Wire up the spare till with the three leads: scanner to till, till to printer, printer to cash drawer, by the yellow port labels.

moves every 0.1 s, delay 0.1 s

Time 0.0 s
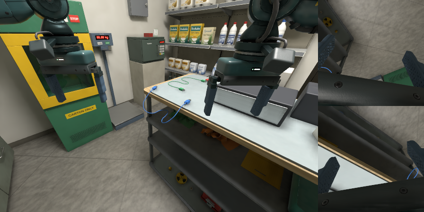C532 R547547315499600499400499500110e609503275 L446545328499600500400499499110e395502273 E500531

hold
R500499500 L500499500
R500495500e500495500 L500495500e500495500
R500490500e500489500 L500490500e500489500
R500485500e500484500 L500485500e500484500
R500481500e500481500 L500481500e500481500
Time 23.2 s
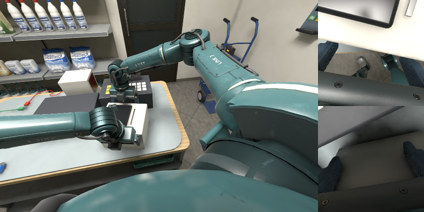C546 R460618358500600492600500497099e528536347 L467616311501597525600500497099e408533258 E460545

hold
hold
R500500494498497500500 L499498504502497500500
R500499497 L499497501501498500500
R500495501499499500500 L499492497501499500500
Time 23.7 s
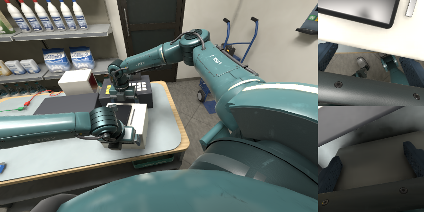C546 R460617358500600492600500498099e528536347 L467616310501597526600500497099e408533258 E460545

R500489505 L499485494500500500500
R501477507500500500500 L500474493499501500500
R501468505500501500500 L500465495
R501461502 L499459498
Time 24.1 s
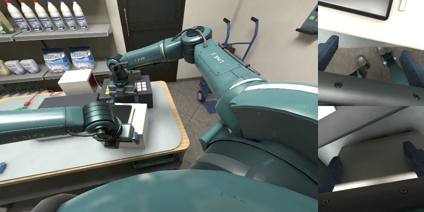C546 R460609360499600492600500497099e530533347 L467606308501597525600500496099e406527255 E460545

R501459501501500500506 L497457498
R500462503503497500500 L491457497500498501500
R500468507505494499500 L483460494501497501500
R500481511508491499500 L471466490501496500500
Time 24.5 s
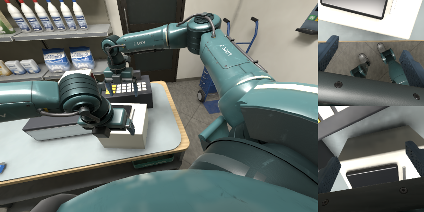C546 R460592362500600497600500502105e531525346 L462586306500597526600501500099e403518250 E460545

R499493514511489500500 L462471488501494500500e477484467
R499504513510490501500 L458474486501493500500e477485463
R499509510507492501500 L457475486501493500500
R500511505504496500500 L456475486501493500500
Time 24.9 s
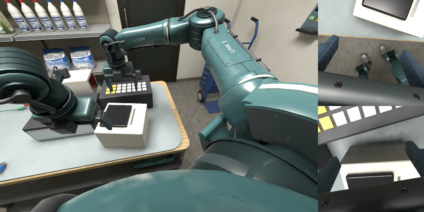C546 R459593366499600509599500515105e532524346 L446576301498596528600500508099e393512234 E460545

R499509502 L455475485501492500500
R500505500 L455474485501492500500
L456475485501493501500
L456475486501493501500
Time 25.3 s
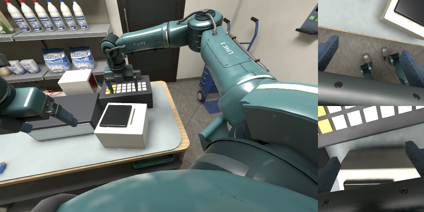C546 R459595367499599510599500516105e532525346 L425564294494596529598500520099e386511217 E460545

L456475486501493501500
L455474486502493501500
L456475486502492500500e496499469
L455474485501492500500e498498471
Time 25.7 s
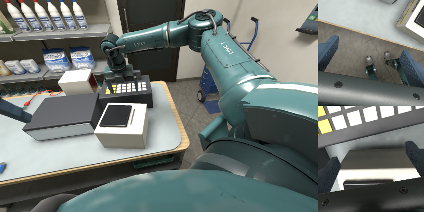C546 R459595367499599510599500516105e532525346 L406553288491595530595500531099e383512203 E460545

L456475485501493501500e499499476
L458477486501493501500
L459481487501493501500
L468492490501494501500
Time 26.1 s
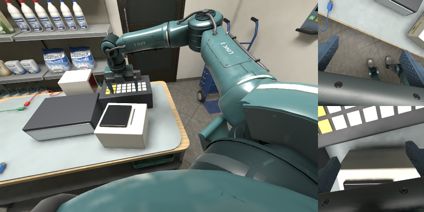C546 R459595367499599510599500516105e532525346 L388544282487594531591500540099e383512194 E460545

L477502493501496501500
L487509496
L495511499
L499508500
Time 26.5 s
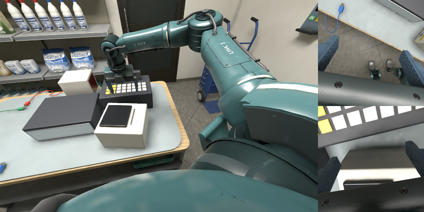C546 R459595367499599510599500516105e532525346 L384547280485594531591500542099e382515191 E460545

hold
hold
hold
R500506502
R500513504500499501500
